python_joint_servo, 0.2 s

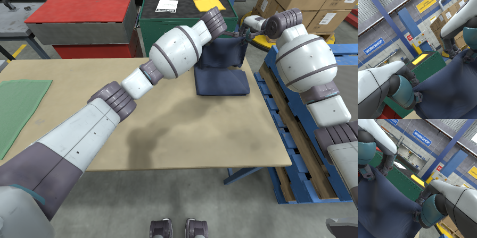R joints 65 38 -27 86 38 -54 9, 935 -333 1013, 38 1 -93, 91 19 37, 3, tips 23 48 152, 31 71 154, 5 71 155. L joints 80 4 -55 77 4 -71 51, 925 -146 1014, 37 1 -93, -93 7 -36, 3, tips 24 -48 151, 31 -72 154, 6 -70 154. Torso joints 489. Base. Head 0 58. Camera 179 0 1439, 53 0 -85, 0 -100 0
right.servo_j([1.139, 0.663, -0.473, 1.500, 0.655, -0.940, 0.160])
right.gripper.move(0.003)
right.move_thumb(0.023, 0.048, 0.152)
right.move_index(0.031, 0.071, 0.154)
right.move_middle(0.005, 0.071, 0.155)
left.servo_j([1.398, 0.074, -0.967, 1.340, 0.064, -1.247, 0.888])
left.gripper.move(0.003)
left.move_thumb(0.024, -0.048, 0.151)
left.move_index(0.031, -0.072, 0.154)
left.move_middle(0.006, -0.070, 0.154)
torso.move(0.489)
base.move(0.000, 0.000, 0.000)
head.move(0.001, 1.013)

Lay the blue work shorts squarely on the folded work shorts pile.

right.servo_j([1.079, 0.682, -0.452, 1.553, 0.634, -0.905, 0.187])
right.gripper.move(0.000)
right.move_thumb(0.025, 0.075, 0.141)
right.move_index(0.029, 0.050, 0.145)
right.move_middle(0.006, 0.061, 0.149)
left.servo_j([1.363, 0.089, -0.984, 1.393, 0.015, -1.257, 0.913])
left.gripper.move(0.000)
left.move_thumb(0.025, -0.074, 0.140)
left.move_index(0.029, -0.051, 0.145)
left.move_middle(0.007, -0.060, 0.149)
head.move(0.003, 1.014)
